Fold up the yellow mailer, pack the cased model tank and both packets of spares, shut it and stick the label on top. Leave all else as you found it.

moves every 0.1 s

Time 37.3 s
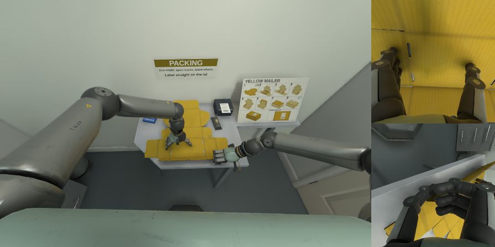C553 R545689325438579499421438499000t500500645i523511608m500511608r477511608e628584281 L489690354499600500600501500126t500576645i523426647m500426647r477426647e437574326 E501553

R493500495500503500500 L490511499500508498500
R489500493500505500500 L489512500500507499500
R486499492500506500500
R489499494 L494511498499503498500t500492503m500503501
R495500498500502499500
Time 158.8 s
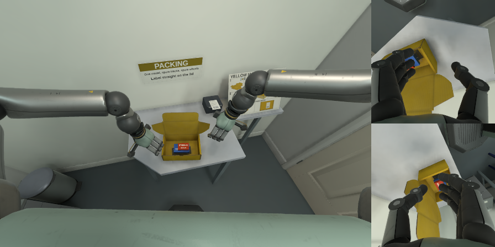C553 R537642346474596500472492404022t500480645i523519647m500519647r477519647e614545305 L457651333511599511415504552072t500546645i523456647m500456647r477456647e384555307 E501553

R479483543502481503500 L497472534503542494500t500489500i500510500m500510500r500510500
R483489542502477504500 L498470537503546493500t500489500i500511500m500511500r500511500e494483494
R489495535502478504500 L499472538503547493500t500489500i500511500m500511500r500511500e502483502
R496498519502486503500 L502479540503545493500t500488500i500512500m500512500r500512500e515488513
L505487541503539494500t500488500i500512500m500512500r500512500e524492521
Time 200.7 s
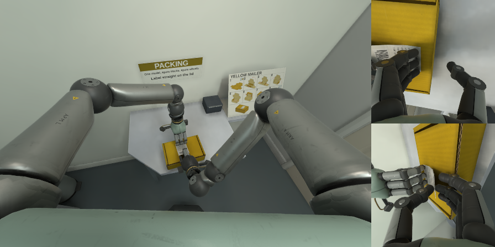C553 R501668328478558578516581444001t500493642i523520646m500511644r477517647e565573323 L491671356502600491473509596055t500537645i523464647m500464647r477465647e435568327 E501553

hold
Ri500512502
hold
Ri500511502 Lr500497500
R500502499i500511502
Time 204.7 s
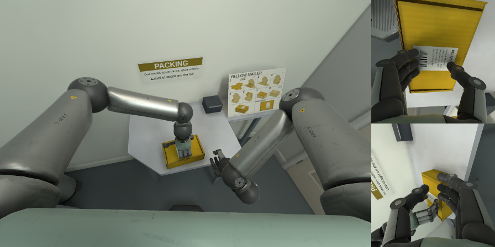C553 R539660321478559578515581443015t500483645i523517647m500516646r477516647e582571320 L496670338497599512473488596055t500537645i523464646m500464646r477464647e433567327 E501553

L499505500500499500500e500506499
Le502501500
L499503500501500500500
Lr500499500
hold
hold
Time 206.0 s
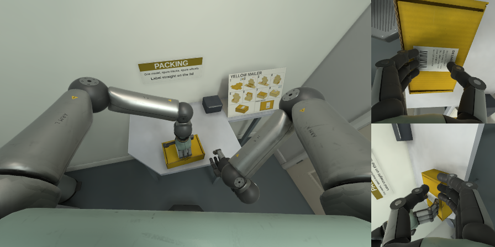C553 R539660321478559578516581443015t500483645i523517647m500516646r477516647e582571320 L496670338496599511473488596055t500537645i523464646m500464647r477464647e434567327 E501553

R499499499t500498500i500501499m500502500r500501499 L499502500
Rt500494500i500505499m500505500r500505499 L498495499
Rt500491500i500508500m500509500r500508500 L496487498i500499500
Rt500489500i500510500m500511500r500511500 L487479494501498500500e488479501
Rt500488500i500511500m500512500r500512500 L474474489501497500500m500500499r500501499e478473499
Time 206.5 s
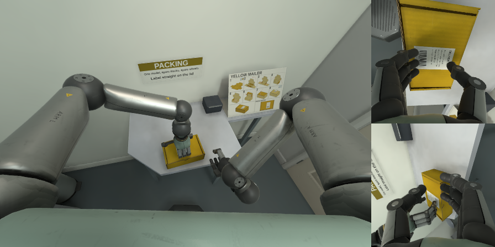C553 R539660321478559578516581443030t500475645i523523646m500524646r477523646e582571319 L493666337496599512472488595056t500537645i523463647m500464647r477463647e431563326 E501553

Rt500490500i500510500m500509500r500510500 L462473484501496500500i500501500e465476495
Rm500506500e496498501 L457476482501496500500e460475492
Ri500503500 L460480484501496500500e467473491
L469483488501497500500e474479491
L483491493500498500500e485491494
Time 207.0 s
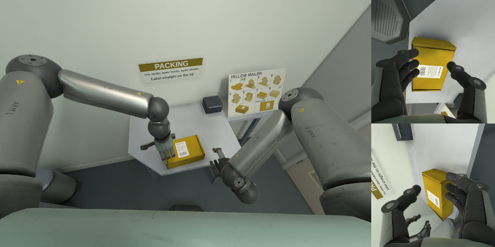C553 R539660321478559578515581443049t500466645i523533646m500533647r477533646e582571320 L474654330496599514465485593055t500537645i523464647m500464646r477464646e413550323 E501553

L495497497
L501499499
hold
hold
hold
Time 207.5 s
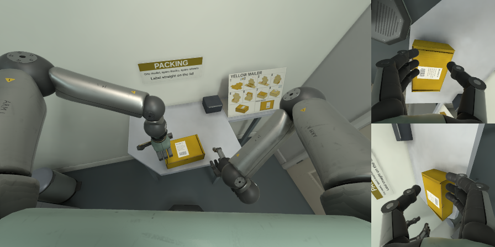C553 R539659321478559578516581443049t500466645i523533646m500533647r477533646e582570319 L472653329496599514465486592055t500537645i523464647m500464646r477464646e412548322 E501553

L499500499
R500499498 L499500499
hold
hold
hold
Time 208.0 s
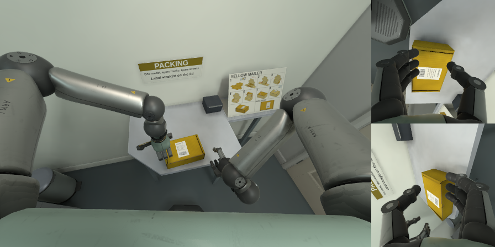C553 R539659321478559578516581443049t500466645i523533646m500533647r477533646e583570319 L472653329496599514465486592055t500537645i523464647m500464646r477464646e411548322 E501553

hold
hold
hold
hold
hold
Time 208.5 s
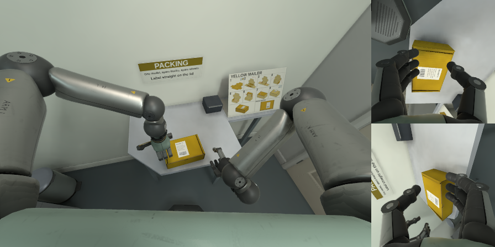C553 R539659321478559578516581443049t500466645i523533646m500533647r477533646e583570319 L472653329496599514465486593055t500537645i523464647m500464646r477464646e412548322 E501553

done
